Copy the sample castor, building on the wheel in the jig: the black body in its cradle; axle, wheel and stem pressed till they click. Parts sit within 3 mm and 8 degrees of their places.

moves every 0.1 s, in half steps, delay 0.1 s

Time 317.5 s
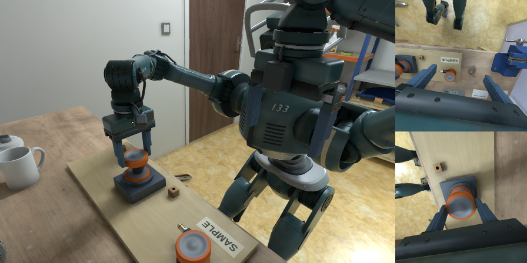C528 R461587373501600501430501429064e463543447 L534546332501600500558499419110e604516324

R500524500
R500522500
R500528500
R500530500
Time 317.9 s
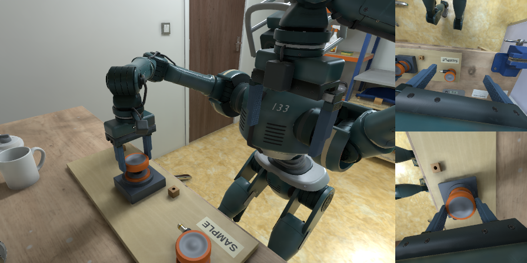C528 R461589373500600500430500429064e462543448 L534546332501600500558499419110e604516324

R500526500
R500516500
R500506500
R500504500
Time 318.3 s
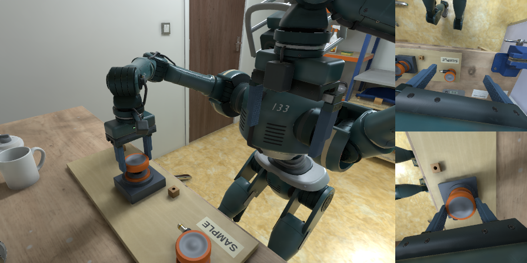C528 R461589373501600500430501429064e462544448 L534546332501600500558499419110e604516324

hold
hold
hold
R500504500500500500515
R500502500
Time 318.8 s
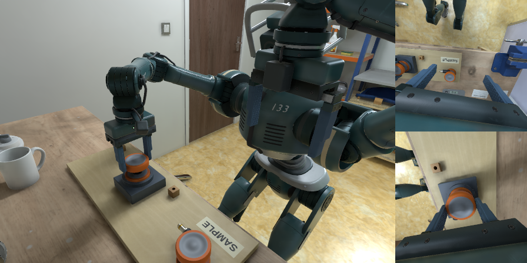C528 R461589373500600500430500429064e462544448 L534546332501600500558499419110e604516324

hold
R500496500
R500486500500498500500
R498474504500494500500
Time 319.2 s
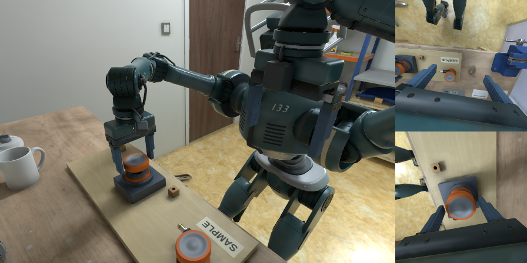C528 R461589373501600500430501429079e462544448 L534546332501600500558499419110e604516324

R490460517504490502500
R481454534507484507500e509470517
R467476561511480515500
R453504584514480521500
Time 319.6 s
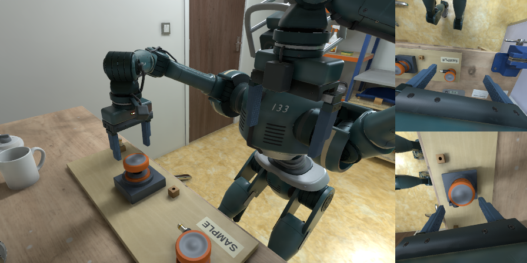C528 R458581378496600504437501422079e463540449 L534546332501600500558499419110e604516324

R446518594516480521500
R446520594516480523500
R446518594516480525500
R448518592514480523500
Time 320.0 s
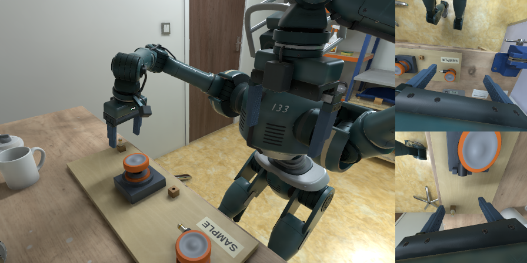C528 R446585398478597513449500414079e461539464 L534546332501600500558500419110e604516324

R451516584512482521500
R458512573510484521500e504504567
R469508552509488517500
R481506530505494508500
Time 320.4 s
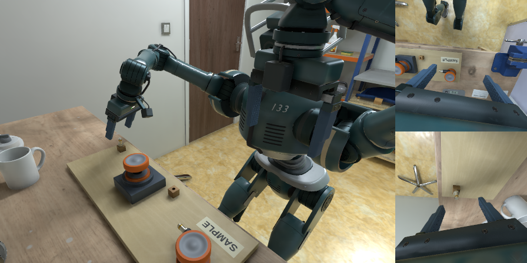C528 R436588415461590516461500408079e460541480 L534546332501600500558499419110e604516324

R491504515
hold
hold
R502500498500498500500
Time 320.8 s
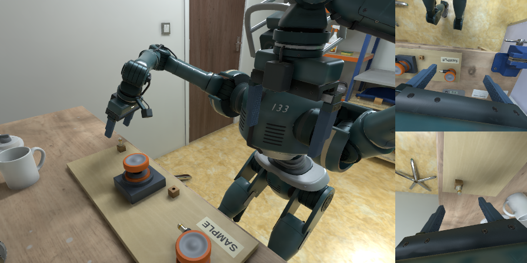C528 R435588418458589517463500407079e460542484 L534546332501600500558499419110e604516324

hold
R500500500
R500502500500502500460
R498510502500502500460
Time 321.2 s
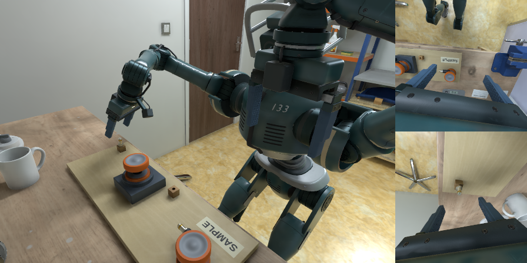C528 R435588418458589517464500407079e460542484 L534546332501600500558499419110e604516324

R498522502500500500460
R500538502498500500463
R500548500
R500542500500500500500
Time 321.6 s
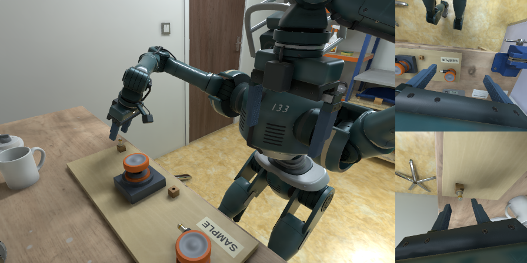C528 R434594418458589516463499407043e460544485 L534546332501600500558499419110e604516324

R500528500
R500514500
hold
hold
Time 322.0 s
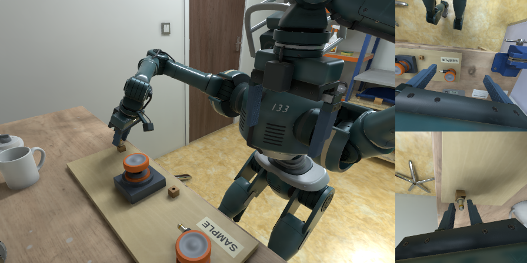C528 R434600418458589516463500407029e459547485 L534546332501600500558499419110e604516324

R500500500
R500500500500500500471
hold
hold
hold
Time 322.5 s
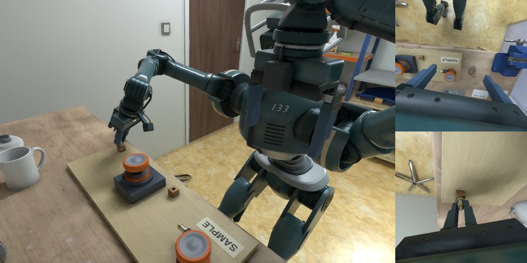C528 R434600418458589516463500407011e459547485 L534546332501600500558499419110e604516324

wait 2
R500498500
R500488500
R502476498498500498500
R507464493495504488500
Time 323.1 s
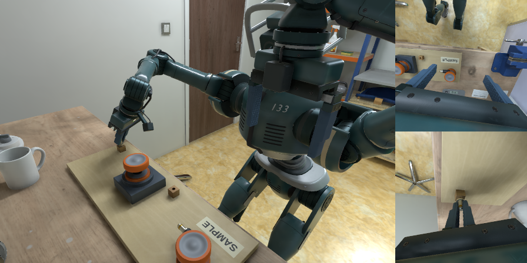C528 R434598418458589516463500407009e459546485 L534546332501600500558499419110e604516324

R511462485488508473500
R518478475481512460500
R523498472476514452500
R523508468474516448500
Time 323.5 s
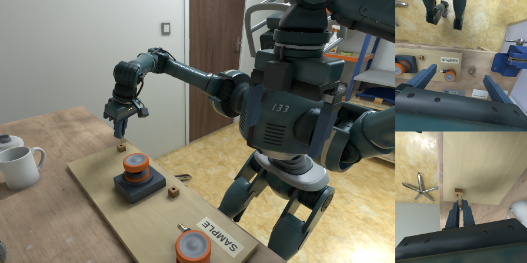C528 R437592415476597510458499409009e459545484 L534546332501600500558499419110e604516324

R523510466472516447500e492524499
R523510466470516449500e494526505
R523508466468516451500
R523504464466516453500
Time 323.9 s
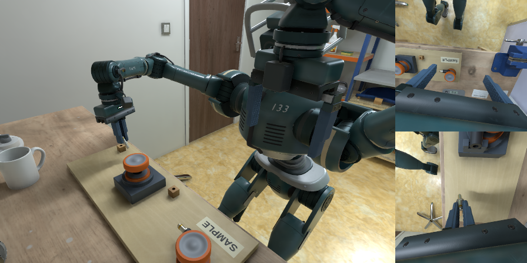C528 R442594408515598491448500415009e457551484 L534546332501600500558499419110e604516324

R521504464466518453500
R519502464464516453500
R517502465462516455500
R517500465462516457500
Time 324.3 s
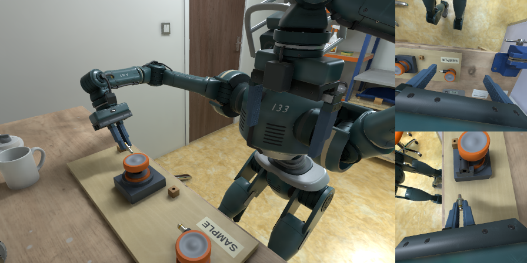C528 R447595400545581464438500422009e456560487 L534546332501600500558499419110e604516324

R515498467461516458500
R512498473469512467500
R508498483478510476500
R505498490487506487500
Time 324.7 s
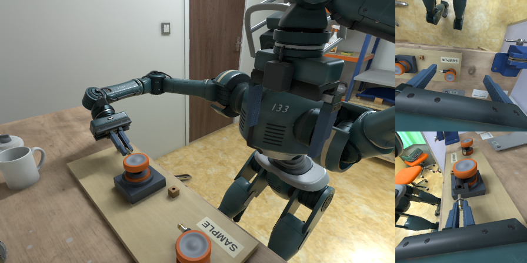C528 R450595393560552440429500429009e456570491 L534546332501600500558499419110e604516324

hold
hold
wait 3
R502502500
Re498494500
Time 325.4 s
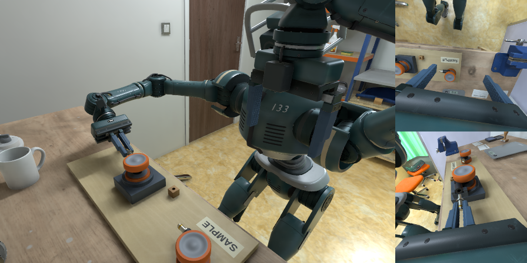C528 R451594392562545436428500431009e456573492 L534546332501600500558499419110e604516324

hold
hold
hold
R505498492498498500500
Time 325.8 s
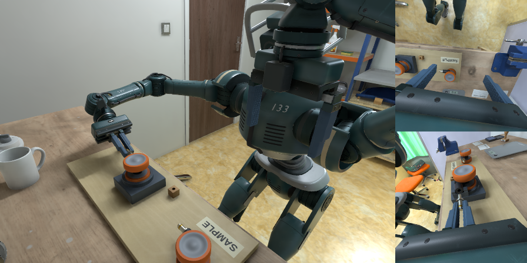C528 R451595392562545436428500431009e456572492 L534546332501600500558499419110e604516324

R511498487
R513498485
R513498485
R513500485
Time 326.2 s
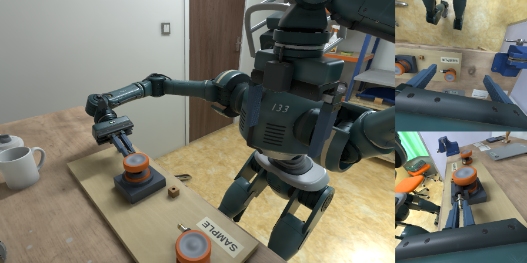C528 R453594390562545436428500430009e456572491 L534546332501600500558499419110e604516324

R513502485
R516502483
R516502483
R513502485
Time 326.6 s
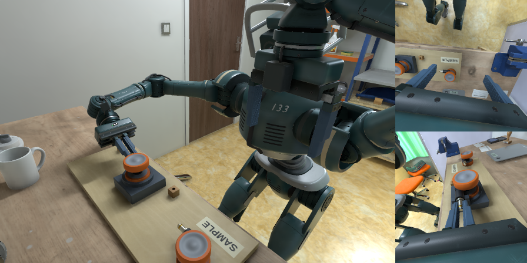C528 R456594386562545436428500430009e455572489 L534546332501600500558499419110e604516324

R513504485
R513504485
R511504487
R503504494
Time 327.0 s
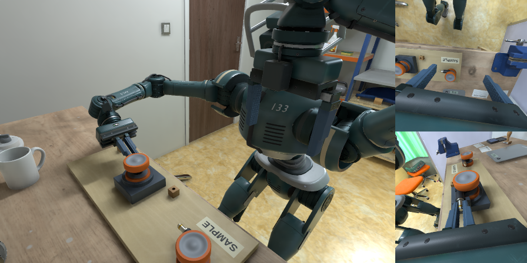C528 R457594386562545435428500431009e455572489 L534546332501600500558499419110e604516324

R496502502
hold
R500500500
R500500500
hold
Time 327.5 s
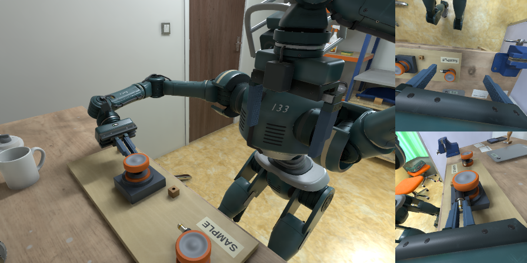C528 R456594386562545436428500430009e455572489 L534546332501600500558499419110e604516324

R500500500500500500540
R500500502500500500540
R498500502500500500540
R498500502500500500535
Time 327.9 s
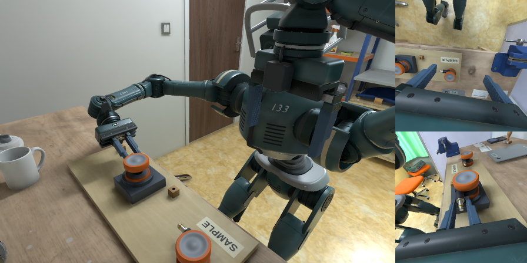C528 R456594386562545436428500430029e455572489 L534546332501600500558499419110e604516324

R496500504
R491494509
R482486519
R471464530
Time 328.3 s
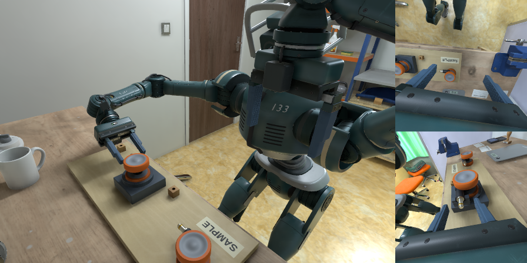C528 R455593388562545436428500430060e455572489 L534546332501600500558499419110e604516324

R465444537e503476510
R469428531e503466506
R478422522
R487438513
